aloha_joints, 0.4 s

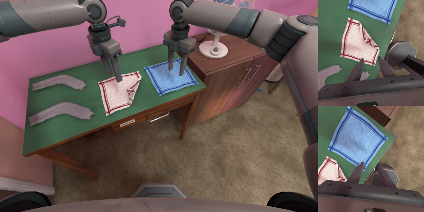R joints 89 20 -89 81 90 -92 101, 673 -82 245, -3 -1 -100, -65 -76 3, 54. L joints 96 39 -95 103 96 -89 23, 599 196 277, -3 -1 -100, -65 -76 3, 54. Torso joints 691. Base. Head 0 54. Camera 129 1 711, 58 0 -82, 0 -100 0
[1.679, 0.679, -1.654, 1.790, 1.679, -1.545, 0.401, 0.42, 1.553, 0.352, -1.554, 1.415, 1.570, -1.605, 1.768, 0.42, 0.691, 0.000, 0.000, 0.000, 0.001, 0.949]

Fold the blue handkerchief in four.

[1.549, 0.561, -1.681, 1.618, 1.581, -1.456, -0.065, 0.30, 1.496, 0.212, -1.597, 1.125, 1.542, -1.534, 2.035, 0.30, 0.690, 0.000, 0.000, 0.000, 0.001, 0.949]
